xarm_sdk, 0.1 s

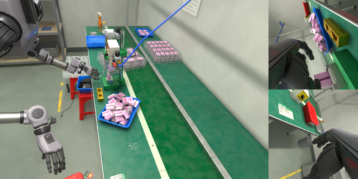R 189 -479 171, -19 -40 -90, 77 -62 12, 96, tips 15 -12 123, 26 105 124, 5 106 125, -16 106 122, -40 102 103. L 405 278 120, 93 5 -37, -10 99 -11, 31, tips 16 -15 109, 24 -78 111, 5 -43 74, -11 -40 66, -27 -38 60. Base. Camera 419 -916 912, 19 77 -61, 98 -17 8
right.set_servo_cartesian([188.8, -479.0, 171.5, 172.4, 25.4, 47.8])
right.set_gripper_position(850)
right.move_thumb(15.0, -12.1, 123.1)
right.move_index(25.9, 105.4, 124.4)
right.move_middle(5.0, 106.3, 125.3)
right.move_ring(-16.1, 106.2, 121.7)
right.move_little(-39.7, 102.0, 103.2)
left.set_servo_cartesian([405.0, 277.5, 120.4, -163.6, 67.3, -159.0])
left.set_gripper_position(273)
left.move_thumb(15.5, -14.8, 109.1)
left.move_index(23.7, -77.8, 110.6)
left.move_middle(5.0, -43.5, 74.4)
left.move_ring(-11.3, -40.0, 66.1)
left.move_little(-27.0, -37.7, 59.9)
base.move(0.0, 0.0, 0.0)

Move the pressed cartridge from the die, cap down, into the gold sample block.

right.set_servo_cartesian([189.4, -479.4, 171.7, 172.4, 25.4, 47.8])
right.move_thumb(15.0, -12.0, 123.1)
left.set_servo_cartesian([437.5, 289.2, 114.5, -162.5, 67.9, -156.5])
left.set_gripper_position(272)
left.move_thumb(15.6, -15.3, 108.6)
left.move_index(23.3, -77.1, 110.2)
left.move_middle(5.0, -43.5, 74.2)
left.move_ring(-11.4, -39.6, 65.8)
left.move_little(-27.4, -38.0, 59.6)
